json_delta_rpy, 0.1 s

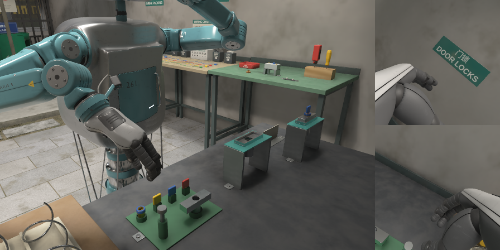R 496 -364 993, 14 29 -95, 97 -21 8, 37, tips 15 21 125, 23 73 126, 6 73 125. L 504 -39 1358, 56 -83 -7, -83 -55 -8, 96, tips 15 12 123, 21 -106 124, 4 -106 125. Camera 824 -695 1269, -52 77 -37, 83 56 -1

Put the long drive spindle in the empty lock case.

{"right": {"position": {"x": 1.4, "y": 3.1, "z": -14.4}, "grip": 0.39}}
